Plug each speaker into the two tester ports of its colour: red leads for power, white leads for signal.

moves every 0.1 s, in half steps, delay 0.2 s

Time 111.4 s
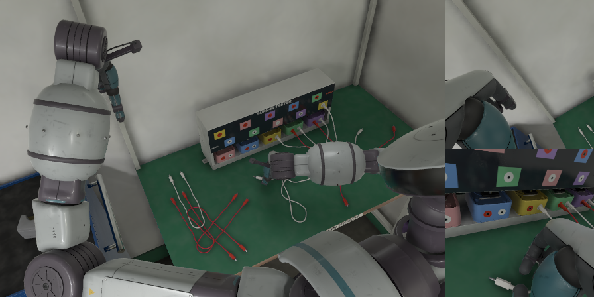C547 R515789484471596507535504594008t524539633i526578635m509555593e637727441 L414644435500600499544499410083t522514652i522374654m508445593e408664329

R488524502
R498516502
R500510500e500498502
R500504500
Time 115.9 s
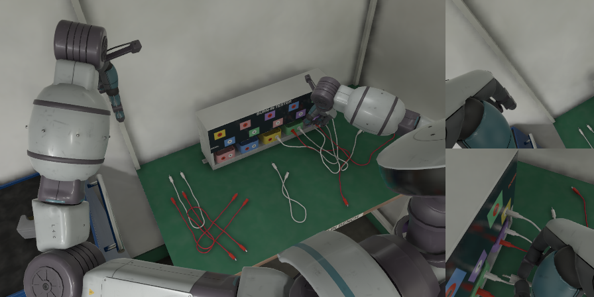C547 R564764527452587510583541538000t524545633i527569635m509556579e659715443 L414644435500600499544499410083t522514652i522374654m508445593e408664329

R481502532504508501500
R482502528504506501500
R489500521
R494500513
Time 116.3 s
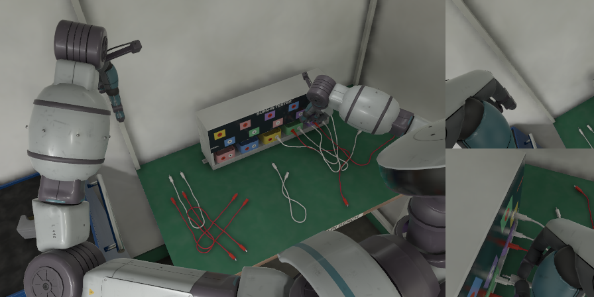C547 R561764533452586515584541535000t524545633i527569635m509556579e654716444 L414644435500600499544499410083t522514652i522374654m508445593e408664329

R497498510
R497500506
R497500506e499494506
Rt502508497i502491495
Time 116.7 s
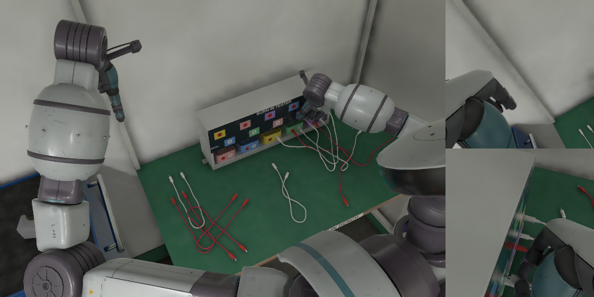C547 R559764536452586516585541534000t524545633i527569635m509556579e650716446 L414644435500600499544499410083t522514652i522374654m508445593e408664329

Rt502510496i502490494
Rt502511495i502488493
Rt503513494i503487492
Rt503515492i503484490
